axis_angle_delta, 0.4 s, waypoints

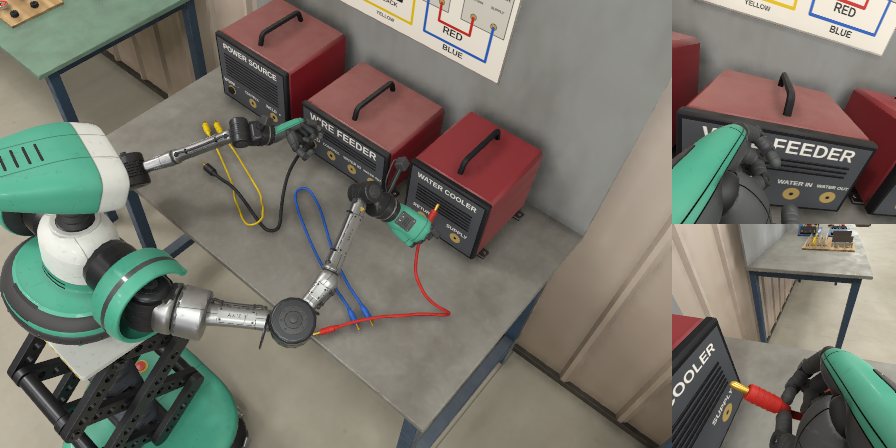R 668 -485 188, 59 0 -80, -5 -100 -4, 0, tips 16 36 106, 19 56 108, 7 45 63, -10 43 56, -22 42 51. L 701 -97 173, 31 -76 -57, -95 -26 -16, 25, tips 16 -19 107, 17 -74 108, 6 -44 75, -10 -40 66, -22 -39 60. Base. Camera -186 -925 1398, 47 40 -79, 67 -74 2

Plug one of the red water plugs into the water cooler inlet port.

right position: 1.2 4.5 -9.4; rotation: 0.28 0.91 0.32 0.7; thumb: 0.2 0.5 -0.2; index: 0.1 -0.6 -0.3; middle: 0.0 0.0 -0.1; ring: 0.0 0.0 0.0; little: 0.1 -0.1 0.1
left position: 0.0 -0.1 -0.5; rotation: 1.00 -0.07 -0.07 0.2; gripper: 2.5; thumb: 0.0 0.0 0.0; index: 0.0 0.0 0.0; middle: 0.0 0.1 0.0; ring: 0.0 0.0 -0.1; little: 0.0 0.0 0.1
base: 0.0 0.0 0.0
